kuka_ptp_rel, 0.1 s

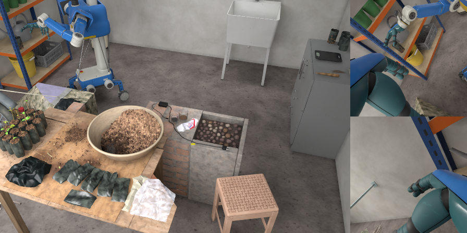R joints -8 24 1 138 12 -51 95, 531 -234 838, 71 64 -29, 67 -74 0, 96, tips 15 -9 124, 21 102 126, 4 103 126. L joints 36 78 -8 126 116 -83 -24, 400 205 936, 0 0 -100, -17 98 0, 96, tips 15 12 123, 21 -106 124, 4 -106 125. Torso joints 428. Base. Camera 687 3034 2137, -38 -67 -63, -87 49 0

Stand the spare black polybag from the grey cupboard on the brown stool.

R: PTP_REL {A1 0.76, A2 -0.04, A3 -0.67, A4 1.09, A5 0.84, A6 -0.78, A7 -0.07}
L: PTP_REL {A1 -0.03, A2 0.05, A3 0.08, A4 0.09, A5 0.03, A6 0.02, A7 0.05}
